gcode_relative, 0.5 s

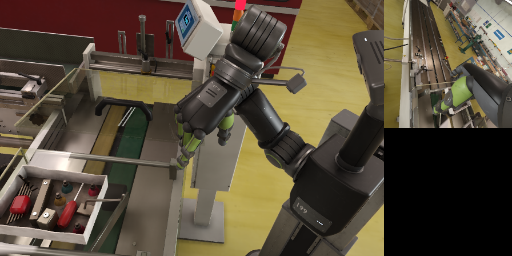R 426 -156 312, 0 0 -100, 100 0 0, 61, tips 16 -2 113, 17 100 109, 6 50 71, -12 46 64, -26 44 58. Camera 701 83 692, -53 -52 -67, -75 66 8

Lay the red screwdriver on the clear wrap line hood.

G91 G1 X16.2 Y-17.8 Z-13.0 A0.6 B-0.2 C-3.2 S44.2
M100 (thumb) 0.1 12.6 0.1
M100 (index) -1.8 -10.1 3.0
